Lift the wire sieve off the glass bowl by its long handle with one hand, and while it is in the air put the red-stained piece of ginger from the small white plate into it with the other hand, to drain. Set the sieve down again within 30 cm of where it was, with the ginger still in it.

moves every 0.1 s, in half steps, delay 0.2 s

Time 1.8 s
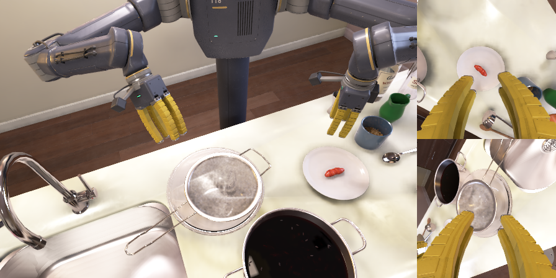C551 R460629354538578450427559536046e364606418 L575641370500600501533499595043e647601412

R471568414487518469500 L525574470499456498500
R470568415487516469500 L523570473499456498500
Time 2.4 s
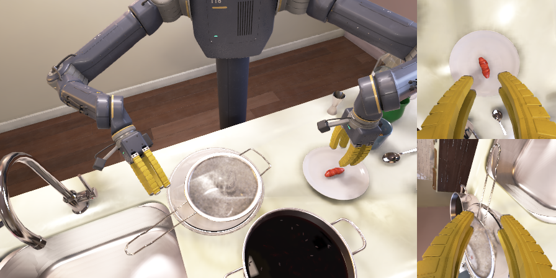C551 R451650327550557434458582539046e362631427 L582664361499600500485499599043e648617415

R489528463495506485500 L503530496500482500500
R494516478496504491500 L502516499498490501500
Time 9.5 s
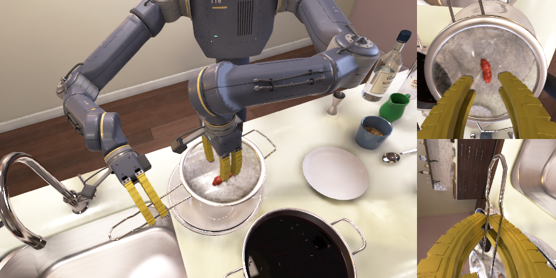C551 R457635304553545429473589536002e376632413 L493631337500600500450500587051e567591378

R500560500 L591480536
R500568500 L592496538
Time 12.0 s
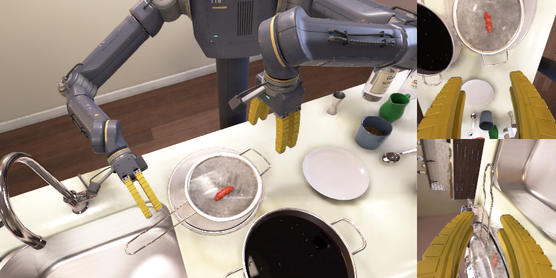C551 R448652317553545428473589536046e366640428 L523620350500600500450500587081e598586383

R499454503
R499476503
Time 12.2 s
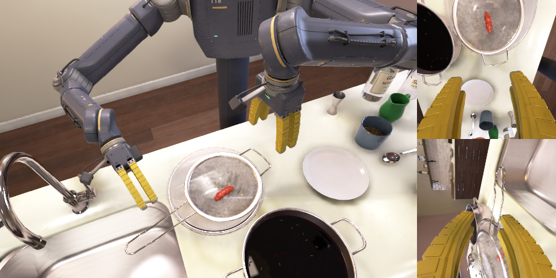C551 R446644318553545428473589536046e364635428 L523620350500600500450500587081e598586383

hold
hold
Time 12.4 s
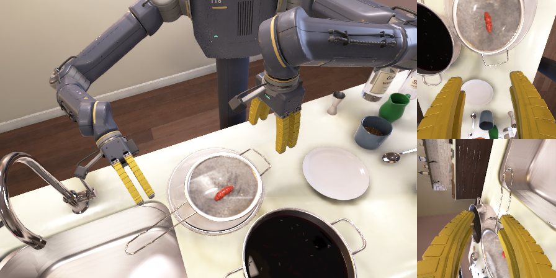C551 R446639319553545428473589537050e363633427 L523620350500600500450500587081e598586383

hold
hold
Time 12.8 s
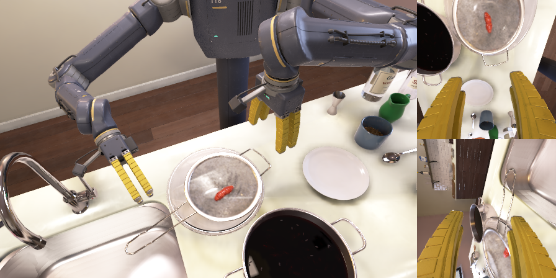C551 R446638319553545428473589537081e363632427 L523620350500600500450500587081e598586383

hold
hold
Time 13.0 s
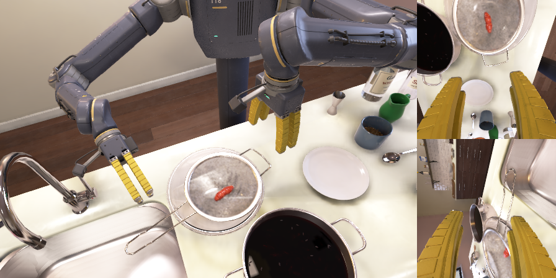C551 R446638319553545428473589537081e363632427 L523620350500600500450500587081e598586383

hold
hold
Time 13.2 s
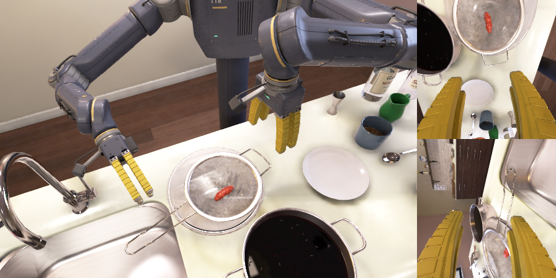C551 R446638319553545428473589537081e363632427 L523620350500600500450500587081e598586383

hold
hold
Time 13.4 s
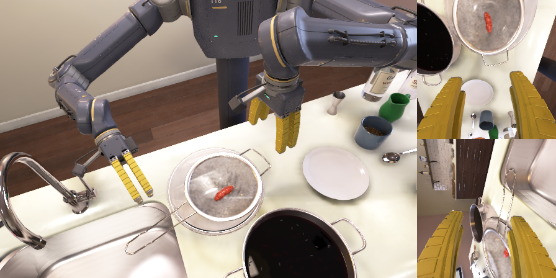C551 R446638319553545428473589537081e363632427 L523620350500600500450500587081e598586383

done
